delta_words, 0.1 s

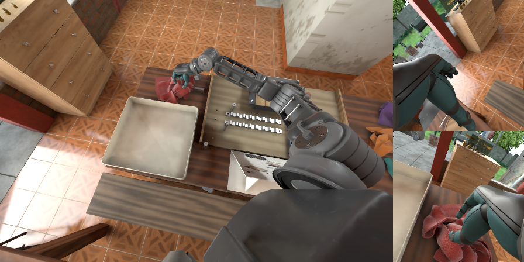R -88 607 515, -21 98 -8, -88 -15 45, 19, tips 15 23 124, 16 70 126, 6 44 75, -10 40 66. L -507 336 -254, 0 100 0, 77 0 -64, 96, tips 15 12 123, 21 -106 124, 4 -106 125, -13 -107 122. Base. Head -50 68. Camera 1562, 0 93 37, 100 0 0

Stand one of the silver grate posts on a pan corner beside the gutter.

R right 11 down 6 away 6 tipnear 2 cw 9 tipleft 1t500500500i500500500m500500500r500500500 L right 0 tipaway 0
